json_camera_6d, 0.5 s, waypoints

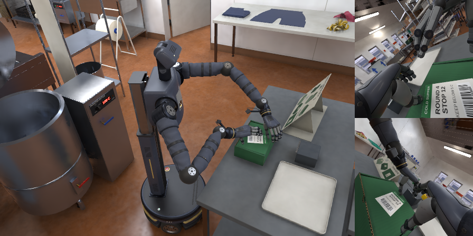R 425 110 1596, 63 52 58, 75 -60 -27, 96, tips 15 -12 123, 21 106 124, 4 106 126, -12 107 122, -28 101 104. L 551 122 1630, 17 95 25, -18 -22 96, 50, tips 15 -14 125, 21 -79 125, 4 -79 125, -12 -80 122, -27 -82 109. Base. Camera 2104, -8 -77 -63
{"right": {"position": [0.425, 0.110, 1.596], "rotation": [-0.206, -0.604, 0.770, 0.753, -0.601, -0.270], "gripper": 0.096, "thumb": [0.015, -0.012, 0.123], "index": [0.021, 0.106, 0.124], "middle": [0.004, 0.106, 0.126], "ring": [-0.012, 0.107, 0.122], "little": [-0.028, 0.101, 0.104]}, "left": {"position": [0.551, 0.122, 1.630], "rotation": [-0.969, 0.209, -0.131, -0.178, -0.222, 0.959], "gripper": 0.050, "thumb": [0.015, -0.014, 0.125], "index": [0.021, -0.079, 0.125], "middle": [0.004, -0.079, 0.125], "ring": [-0.012, -0.080, 0.122], "little": [-0.027, -0.082, 0.109]}, "base": [0.000, 0.000, 0.000]}

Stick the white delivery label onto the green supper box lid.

{"right": {"position": [0.428, 0.111, 1.600], "rotation": [-0.262, -0.598, 0.757, 0.743, -0.626, -0.238], "gripper": 0.065, "thumb": [0.015, 0.004, 0.124], "index": [0.021, 0.080, 0.126], "middle": [0.004, 0.083, 0.126], "ring": [-0.012, 0.085, 0.122], "little": [-0.028, 0.085, 0.109]}, "left": {"position": [0.551, 0.124, 1.631], "rotation": [-0.969, 0.208, -0.132, -0.178, -0.220, 0.959], "gripper": 0.053, "thumb": [0.015, -0.011, 0.124], "index": [0.021, -0.080, 0.125], "middle": [0.004, -0.079, 0.125], "ring": [-0.012, -0.080, 0.122], "little": [-0.027, -0.082, 0.109]}, "base": [0.000, 0.000, 0.000]}
